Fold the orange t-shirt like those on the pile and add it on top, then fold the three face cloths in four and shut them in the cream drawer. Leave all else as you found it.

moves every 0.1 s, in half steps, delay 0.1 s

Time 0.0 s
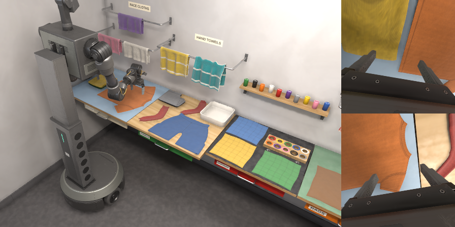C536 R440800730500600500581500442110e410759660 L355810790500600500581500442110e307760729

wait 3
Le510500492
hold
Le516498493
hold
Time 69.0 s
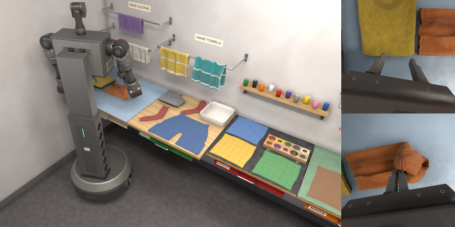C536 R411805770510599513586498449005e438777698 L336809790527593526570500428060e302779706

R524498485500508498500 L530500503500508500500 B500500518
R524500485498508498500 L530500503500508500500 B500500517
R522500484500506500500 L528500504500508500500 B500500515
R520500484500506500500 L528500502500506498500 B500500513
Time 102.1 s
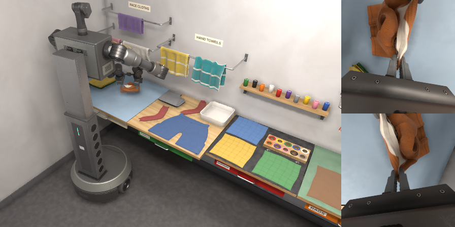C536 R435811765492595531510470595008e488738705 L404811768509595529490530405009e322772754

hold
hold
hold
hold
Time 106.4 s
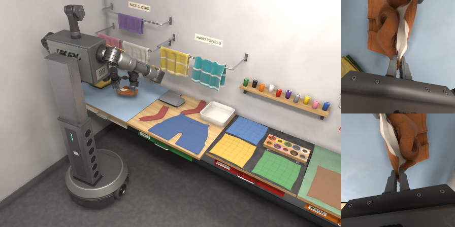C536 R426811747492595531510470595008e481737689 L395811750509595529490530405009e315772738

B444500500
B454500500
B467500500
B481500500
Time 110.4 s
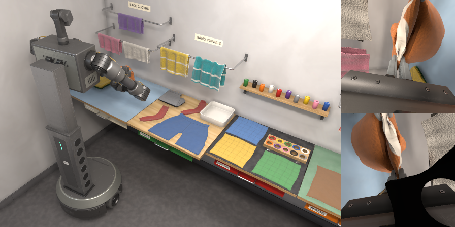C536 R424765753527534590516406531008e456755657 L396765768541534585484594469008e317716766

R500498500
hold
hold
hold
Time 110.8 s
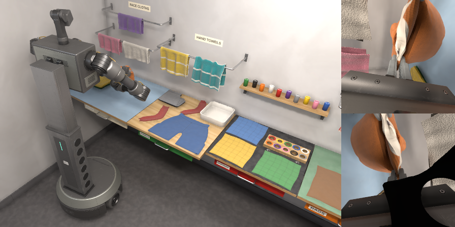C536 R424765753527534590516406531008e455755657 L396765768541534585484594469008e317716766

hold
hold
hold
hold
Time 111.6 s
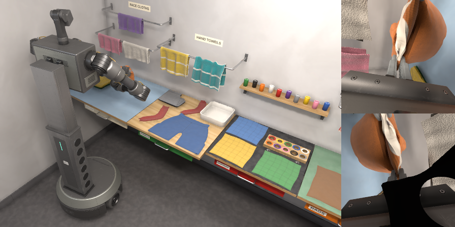C536 R424765753527534590516406531008e455755657 L396765768541535585484594469008e317716766

hold
hold
hold
hold
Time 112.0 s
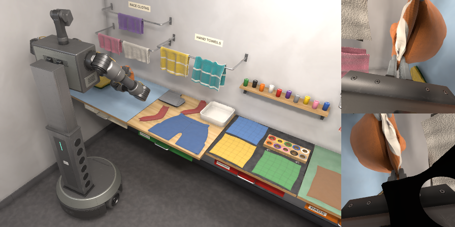C536 R424765753527534590516406531008e455755657 L396765768541535585484594469008e317716766

hold
hold
hold
hold
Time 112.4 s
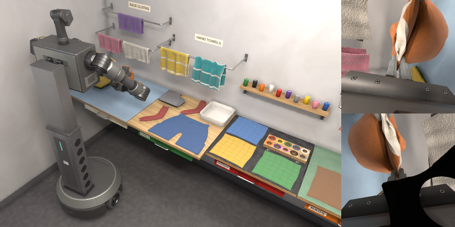C536 R424765753527534590516406531008e455755657 L396765768541535585484594469008e317716766

hold
hold
hold
hold
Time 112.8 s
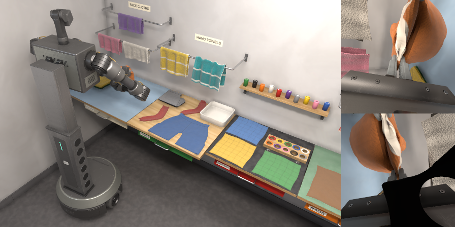C536 R424765753527534590516406531008e455755657 L396765768541535585484594469008e317716766

hold
hold
hold
hold
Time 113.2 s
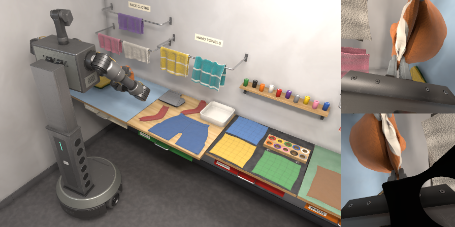C536 R424765753527534590516406531008e455755657 L396765768541535585484594469008e317716766

hold
hold
hold
R497522495e492514480 L495520497
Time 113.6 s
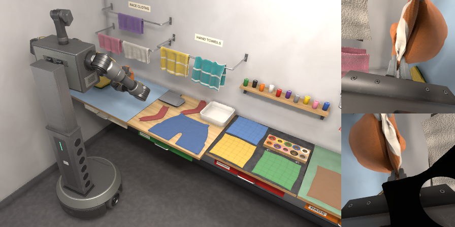C536 R424765753527534590516406531008e455755657 L396765768541535585484594469008e317716766

R496544491e488524464 L491542494
R495556487e488522462 L490556491
R497552487 L492552492
R496534491 L493532494
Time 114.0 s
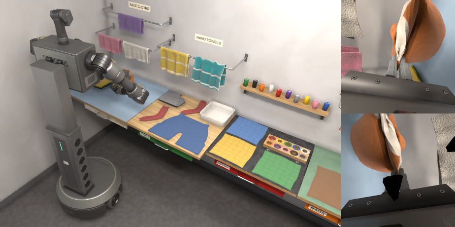C536 R423773751527534590516406531008e454759652 L394773766541534585484594470008e319717765

L496514499
hold
hold
hold
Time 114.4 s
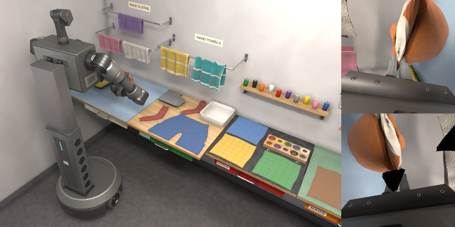C536 R423776751527534590516406531008e453759650 L394776766541535584484594469008e321718764

R502462498 L500460500
R502422498 L500422500
R498400500 L498400502
R496400501e448528523 L495400503502498500500
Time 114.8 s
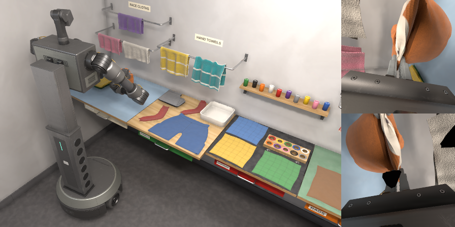C536 R423766751527534590516406531008e453759652 L394767766541535584484594469008e318717765

R498402502e409548522 L497400503
R502412500e368562523 L500408502
R504472499e416546483 L500466500
R505546497e492524435 L500540502
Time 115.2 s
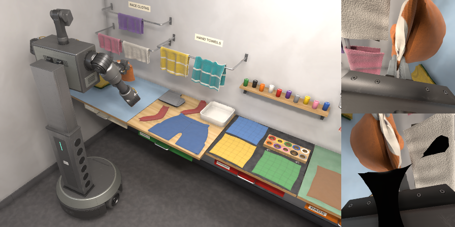C536 R422748751526534590517406531008e437767657 L394749766540535584484594469008e312716768

R505592497e549502419 L502588502
R503604497e552492432 L504596499
R502602498 L500598500
R496592499 L496590501
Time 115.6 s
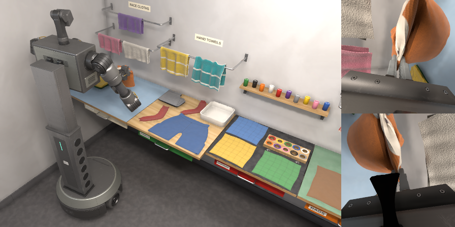C536 R423765751528534590516406531008e439769645 L394765766540534585484594470008e316716766

R496530499 L496528501
R497456497 L498452500
R500408498 L498406502
R500398500 L498396502e471484520
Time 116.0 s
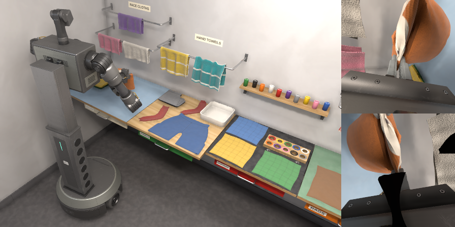C536 R423766751527534590516406530008e441769642 L394767766540535585484594469008e318718765

R500396502 L498396502
R500416500e395524556 L500412502
R500486500e441522491 L500482502
R502562498e500516426 L500556502
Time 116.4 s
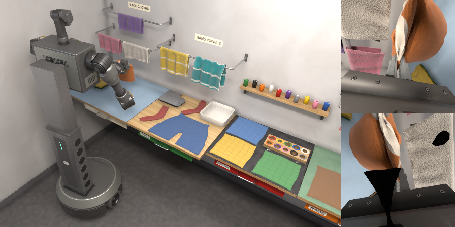C536 R423748751527534590517406531008e428772653 L394749766540535584484594469008e313716768

R503604497e537506408 L502598500
R503608495 L504602499
R500608498 L500604500
R496572499 L496570501
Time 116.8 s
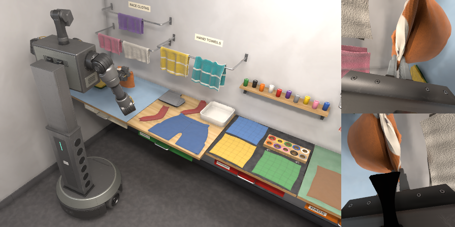C536 R423767751528534590516406530008e430774639 L394767766540534585484594470008e317716766

R496492499 L496490501
R497426497 L496424499
R498396498 L496394499
R500394500 L498392502
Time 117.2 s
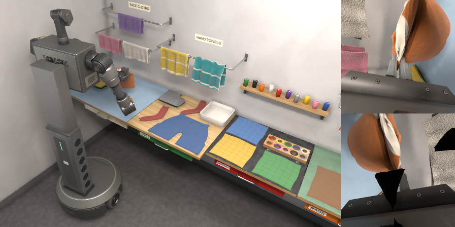C536 R423763751527534590516406531008e431773638 L394764766540535585484594469008e317717766

R500396502 L499394504
R500464500e467502536 L499460504
R500544500500502498500e531500462 L498538502
R505598497e558500417 L502592498
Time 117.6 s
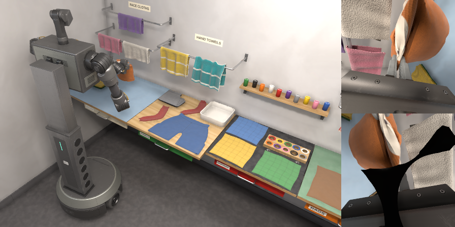C536 R422750751527534590516406531008e419775650 L393751766540535585484594469008e312717768

R505610495e545498420 L507602497
R501612496e537496437 L502606498
R496588499e526496457 L496582501
R494508499e508500492 L493504503
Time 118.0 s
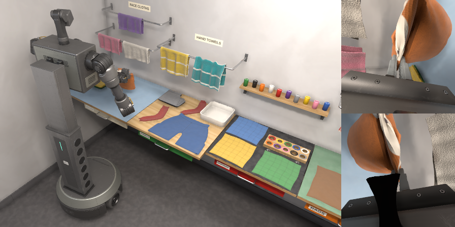C536 R423771751528534590516406530008e429774636 L394771766540534585484594470008e318717765

R497446497e494502517 L496444501
R498446498e494502519 L498442502
Re496500507
hold
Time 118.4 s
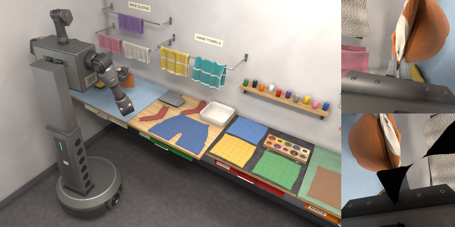C536 R423765751528534590516406530008e429774638 L393765766540535585484594469008e316717766

R502502498500500500500 L502498500
hold
hold
hold
